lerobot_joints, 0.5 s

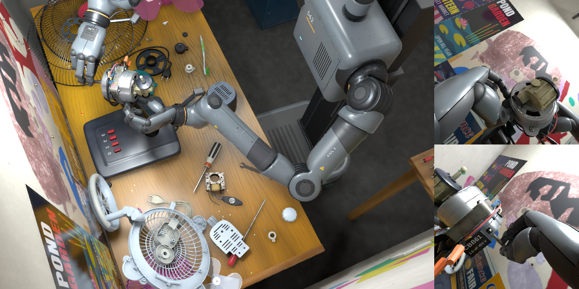R joints 82 50 -53 71 107 -43 -27, 766 -62 400, 36 37 -86, 46 73 50, 2, tips 16 37 123, 24 56 125, 6 55 124, -14 43 56. L joints 41 33 -39 106 132 50 -8, 696 21 370, 70 -65 30, -61 -76 -23, 0, tips 17 -36 107, 24 -53 110, 6 -44 75, -13 -40 67. Torso joints 593. Base. Camera 675 587 1384, -16 -35 -93, -94 33 4
{"right_j1.pos": 81.6, "right_j2.pos": 49.6, "right_j3.pos": -53.2, "right_j4.pos": 71.4, "right_j5.pos": 106.7, "right_j6.pos": -42.7, "right_j7.pos": -26.8, "right_grip.pos": 2, "right_thumb_x.pos": 16.0, "right_thumb_y.pos": 37.3, "right_thumb_z.pos": 123.0, "right_index_x.pos": 24.3, "right_index_y.pos": 56.3, "right_index_z.pos": 124.6, "right_middle_x.pos": 5.6, "right_middle_y.pos": 55.3, "right_middle_z.pos": 124.1, "right_ring_x.pos": -13.6, "right_ring_y.pos": 43.1, "right_ring_z.pos": 56.1, "left_j1.pos": 40.6, "left_j2.pos": 33.2, "left_j3.pos": -38.7, "left_j4.pos": 106.0, "left_j5.pos": 132.4, "left_j6.pos": 49.7, "left_j7.pos": -8.1, "left_grip.pos": 0, "left_thumb_x.pos": 17.4, "left_thumb_y.pos": -35.5, "left_thumb_z.pos": 107.3, "left_index_x.pos": 24.5, "left_index_y.pos": -53.4, "left_index_z.pos": 109.6, "left_middle_x.pos": 5.6, "left_middle_y.pos": -43.6, "left_middle_z.pos": 74.7, "left_ring_x.pos": -13.1, "left_ring_y.pos": -40.1, "left_ring_z.pos": 66.7, "t1.pos": 592.9, "forward.pos": 0.0, "left.pos": 0.0, "turn_left.pos": 0.0}

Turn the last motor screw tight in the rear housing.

{"right_j1.pos": 81.7, "right_j2.pos": 49.4, "right_j3.pos": -53.1, "right_j4.pos": 70.9, "right_j5.pos": 106.9, "right_j6.pos": -42.9, "right_j7.pos": -27.0, "right_grip.pos": 0, "right_thumb_x.pos": 18.6, "right_thumb_y.pos": 54.3, "right_thumb_z.pos": 116.9, "right_index_x.pos": 23.3, "right_index_y.pos": 45.4, "right_index_z.pos": 119.9, "right_middle_x.pos": 5.6, "right_middle_y.pos": 50.0, "right_middle_z.pos": 121.8, "right_ring_x.pos": -13.4, "right_ring_y.pos": 42.7, "right_ring_z.pos": 56.5, "left_j1.pos": 41.8, "left_j2.pos": 35.8, "left_j3.pos": -40.2, "left_j4.pos": 105.4, "left_j5.pos": 130.1, "left_j6.pos": 46.9, "left_j7.pos": -10.5, "left_grip.pos": 0, "left_thumb_x.pos": 20.0, "left_thumb_y.pos": -50.0, "left_thumb_z.pos": 99.6, "left_index_x.pos": 23.5, "left_index_y.pos": -38.1, "left_index_z.pos": 98.7, "left_middle_x.pos": 5.6, "left_middle_y.pos": -43.6, "left_middle_z.pos": 72.2, "left_ring_x.pos": -13.1, "left_ring_y.pos": -40.1, "left_ring_z.pos": 64.2, "t1.pos": 592.9, "forward.pos": 0.0, "left.pos": 0.0, "turn_left.pos": 0.0}
